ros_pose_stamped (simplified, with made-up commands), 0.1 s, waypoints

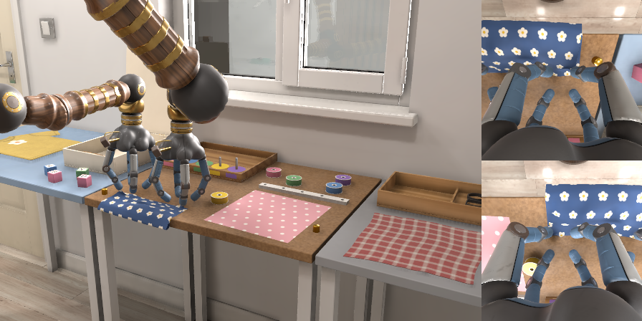R 645 -95 31, -9 -1 -100, 70 71 -7, 55, tips 0 -38 179, 37 0 179, 0 37 179, -37 0 179. L 649 86 32, -9 0 -100, -71 70 6, 54, tips 0 37 179, 37 0 179, 0 -37 179, -37 0 179. Base. Camera -432 -914 560, 82 48 -30, 50 -87 0
right_pose: {position: {x: 0.6452, y: -0.0951, z: 0.0310}, orientation: {x: -0.381, y: -0.923, z: 0.020, w: 0.041}}
right_gripper: {position: 0.0553}
right_thumb: {thumb_x: 0.0000, thumb_y: -0.0376, thumb_z: 0.1790}
right_index: {index_x: 0.0367, index_y: 0.0000, index_z: 0.1785}
right_middle: {middle_x: -0.0003, middle_y: 0.0373, middle_z: 0.1785}
right_ring: {ring_x: -0.0371, ring_y: 0.0002, ring_z: 0.1787}
left_pose: {position: {x: 0.6495, y: 0.0859, z: 0.0315}, orientation: {x: 0.385, y: -0.922, z: -0.016, w: 0.040}}
left_gripper: {position: 0.0543}
left_thumb: {thumb_x: 0.0000, thumb_y: 0.0369, thumb_z: 0.1792}
left_index: {index_x: 0.0371, index_y: 0.0004, index_z: 0.1793}
left_middle: {middle_x: -0.0002, middle_y: -0.0370, middle_z: 0.1788}
left_ring: {ring_x: -0.0372, ring_y: -0.0005, ring_z: 0.1793}
base: {forward: 0.0000, left: 0.0000, turn_left: 0.000}

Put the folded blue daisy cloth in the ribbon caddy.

right_pose: {position: {x: 0.6076, y: -0.0936, z: 0.0484}, orientation: {x: -0.382, y: -0.923, z: -0.015, w: -0.042}}
right_gripper: {position: 0.0566}
right_thumb: {thumb_x: 0.0000, thumb_y: -0.0382, thumb_z: 0.1789}
right_index: {index_x: 0.0376, index_y: 0.0000, index_z: 0.1786}
right_middle: {middle_x: -0.0003, middle_y: 0.0382, middle_z: 0.1785}
right_ring: {ring_x: -0.0382, ring_y: 0.0004, ring_z: 0.1787}
left_pose: {position: {x: 0.6047, y: 0.0844, z: 0.0483}, orientation: {x: 0.385, y: -0.922, z: 0.018, w: -0.043}}
left_gripper: {position: 0.0556}
left_thumb: {thumb_x: 0.0000, thumb_y: 0.0364, thumb_z: 0.1790}
left_index: {index_x: 0.0380, index_y: 0.0004, index_z: 0.1793}
left_middle: {middle_x: -0.0002, middle_y: -0.0380, middle_z: 0.1788}
left_ring: {ring_x: -0.0381, ring_y: -0.0005, ring_z: 0.1793}
base: {forward: 0.0001, left: 0.0000, turn_left: 0.000}
